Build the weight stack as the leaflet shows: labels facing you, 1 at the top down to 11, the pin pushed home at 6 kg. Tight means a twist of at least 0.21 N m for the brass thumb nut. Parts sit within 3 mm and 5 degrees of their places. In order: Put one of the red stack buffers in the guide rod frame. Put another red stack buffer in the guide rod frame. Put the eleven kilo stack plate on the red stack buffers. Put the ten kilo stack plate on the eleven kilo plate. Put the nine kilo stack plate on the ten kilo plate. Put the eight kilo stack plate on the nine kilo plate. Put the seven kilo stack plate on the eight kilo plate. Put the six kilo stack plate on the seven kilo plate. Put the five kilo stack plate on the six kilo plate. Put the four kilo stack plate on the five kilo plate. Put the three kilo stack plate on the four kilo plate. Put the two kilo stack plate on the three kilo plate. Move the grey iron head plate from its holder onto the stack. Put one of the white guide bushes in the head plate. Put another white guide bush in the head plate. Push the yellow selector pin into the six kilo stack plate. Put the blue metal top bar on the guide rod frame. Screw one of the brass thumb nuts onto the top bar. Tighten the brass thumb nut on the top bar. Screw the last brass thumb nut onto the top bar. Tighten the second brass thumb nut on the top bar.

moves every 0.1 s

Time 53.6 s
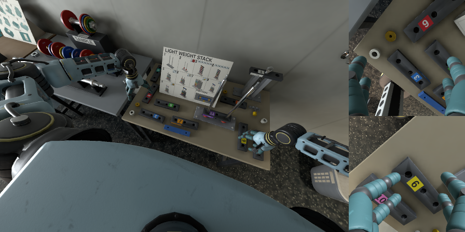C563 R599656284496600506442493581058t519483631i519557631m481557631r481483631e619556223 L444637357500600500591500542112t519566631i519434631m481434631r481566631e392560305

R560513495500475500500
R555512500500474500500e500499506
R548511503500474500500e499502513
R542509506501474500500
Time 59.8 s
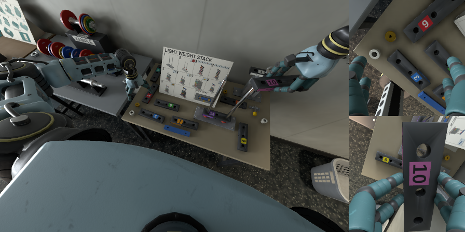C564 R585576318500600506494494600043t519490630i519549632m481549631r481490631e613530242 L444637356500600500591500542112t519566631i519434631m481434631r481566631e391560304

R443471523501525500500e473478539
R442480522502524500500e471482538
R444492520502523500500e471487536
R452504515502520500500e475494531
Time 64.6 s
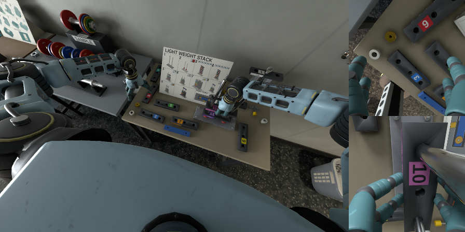C564 R560647329504600506533493594043t519490630i519549632m481549631r481490631e595555269 L444637356500600500591500542112t519566631i519434631m481434631r481566631e391560304

R500538498e487524506
R501525499e491517503
R501516500e493512502
Re494507502
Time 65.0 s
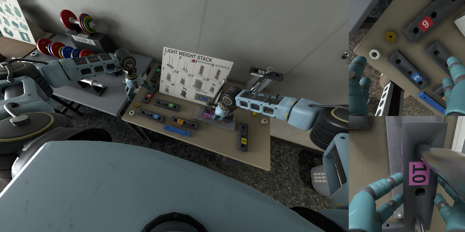C564 R560659329504600506533493594043t519490630i519549632m481549631r481490631e591562271 L444637356500600500591500542112t519566631i519434631m481434631r481566631e391560304

hold
Rt500525486m500448487
hold
hold
Rt500495499i500507500m500506500r500507495
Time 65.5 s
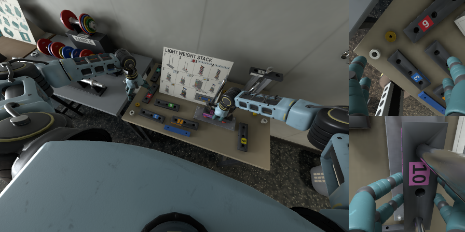C563 R560660329504600507533493594043t519490630i519549632m481549631r481490631e591563271 L444637356500600500591500542112t519566631i519434631m481434631r481566631e392560304

Rt500486499i500508500m500508500r500492499
Rt500485498i500508499r500493498
Rt500487500i500508499m500509499r500492498
R501503499t500501501i500504500m500504500r500494500
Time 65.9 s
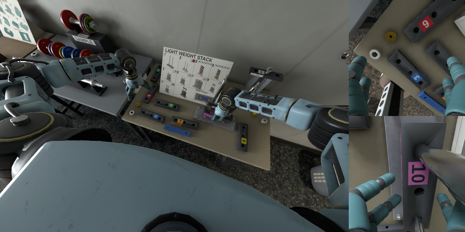C563 R560660330504600507533492594067t519475629i519558631m481558631r481482629e591562271 L444637356500600500591500542112t519566631i519434631m481434631r481566631e392560304

Rt500506502i500501500m500501500r500499502
Rt500508502
Rr500503502
Ri500499500
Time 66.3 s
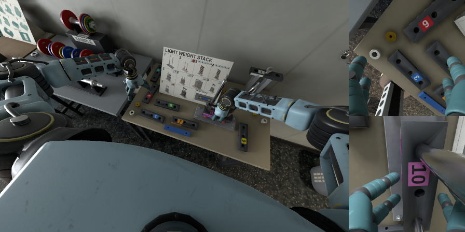C563 R560661330504600507533492594059t519483631i519558631m481558631r481483631e591563271 L444637356500600500591500542112t519566631i519434631m481434631r481566631e392560304

hold
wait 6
R500490498
R499479496
R498467492
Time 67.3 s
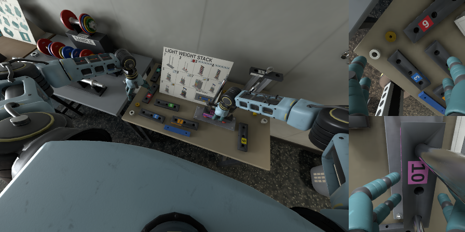C563 R560658330504600507533492594058t519483631i519557631m481558631r481483632e592561271 L444637356500600500591500542112t519566631i519434631m481434631r481566631e392560304

R497460486499500501500e516474493
R495455474499500502500
R494454460
R495458447499500503500
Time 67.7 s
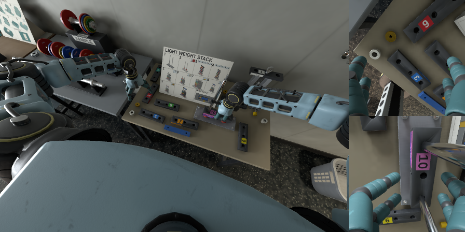C563 R559644323503600507533492594058t519483631i519557631m481558631r481483632e599552266 L444637356500600500591500542112t519566631i519434631m481434631r481566631e392560304

R498464438498500503500
R505471433498500504500e533481456 Le501500501
R513476431e533485448
R525482434497500503500e532490439
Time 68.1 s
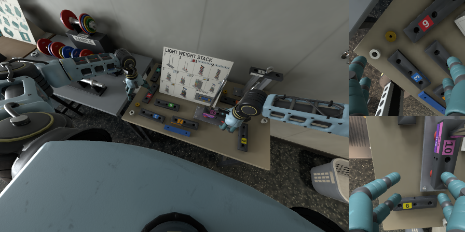C563 R560634303499600507533494594058t519483631i519557631m481558631r481483632e611545253 L444637356500600500591500542112t519566631i519434631m481434631r481566631e392560304

R535487438497500503500e529496430
R547493447e525506422
R556497456
R564501467498500500500
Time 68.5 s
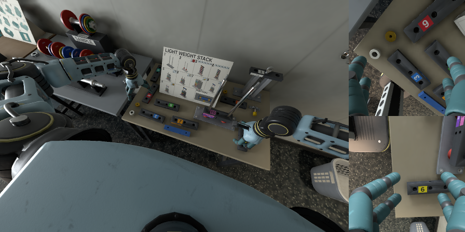C563 R573630285496600505533496594058t519483631i519557631m481558631r481483632e620546228 L444637357500600500591500542112t519566631i519434631m481434631r481566631e392560305

R570504478
R572506489497500499500
R573507497498500498500
R574508503498500498500
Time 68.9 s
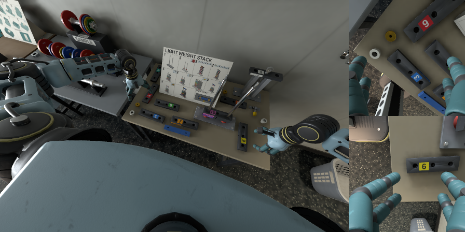C563 R596632280496600503533498594058t519483631i519557631m481558631r481483632e620548211 L444637357500600500591500542112t519566631i519434631m481434631r481566631e392560305

R573509508499500497500
R572509512499500497500
R569509516499500497500
R559507517
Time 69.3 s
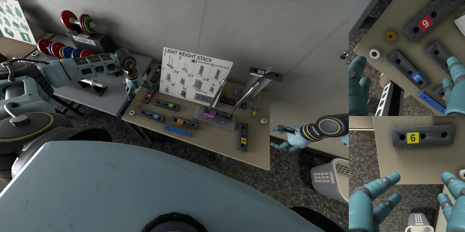C563 R619635284498600502533499594058t519483631i519557631m481558631r481483632e620548213 L444637357500600500591500542112t519566631i519434631m481434631r481566631e392560305

R546505515499500498500e501498525
R529503509e500497518 Le501505500
hold
hold
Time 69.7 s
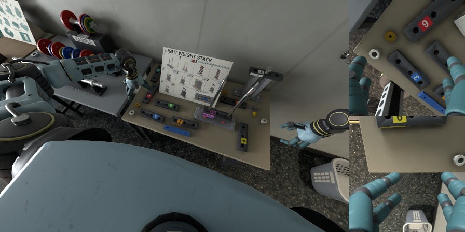C563 R631636287499600501533500594058t519483631i519557631m481558631r481483632e620547219 L444637357500600500591500542112t519566631i519434631m481434631r481566631e391560304

hold
hold
hold
hold
hold
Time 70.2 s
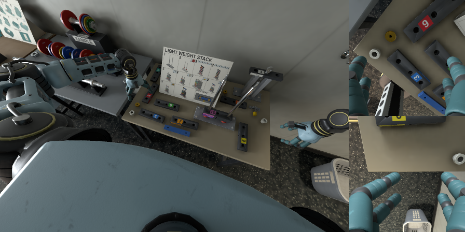C563 R631636288500600501533499594058t519483631i519557631m481558631r481483632e620547219 L444637357500600500591500542112t519566631i519434631m481434631r481566631e391560304

R499500500
hold
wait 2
B501499501
B506495510
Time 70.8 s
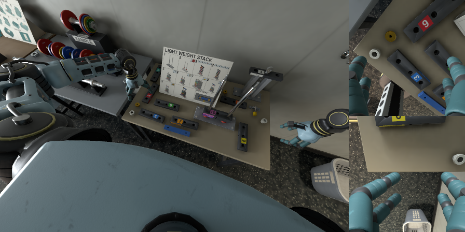C563 R631636288500600501533499594058t519483631i519557631m481558631r481483632e620547220 L444637357500600500591500542112t519566631i519434631m481434631r481566631e392560304

B515488527
B526481545
B534475558
B537472563
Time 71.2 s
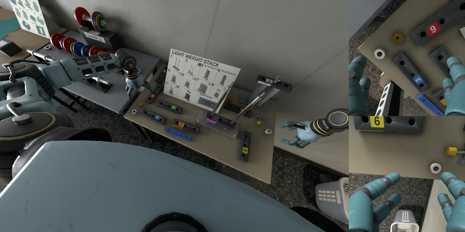C563 R632636289500600501533499594058t519483631i519557631m481558631r481483632e621547221 L444637357500600500591499542112t519566631i519434631m481434631r481566631e393561306

B536473562
B531477553
B522484538
B510492519
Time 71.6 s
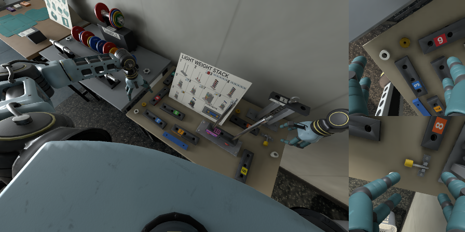C564 R630637287500600500533500594058t519483631i519557631m481558631r481483632e619547218 L443637356500600500591500542112t519566631i519434631m481434631r481566631e390560303

R496497497
hold
hold
hold
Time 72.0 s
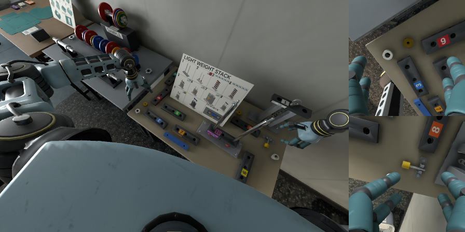C563 R631636288500600501533499594058t519483631i519557631m481558631r481483632e621547220 L444636357500600501591499542112t519566631i519434631m481434631r481566631e392560305

hold
hold
hold
hold
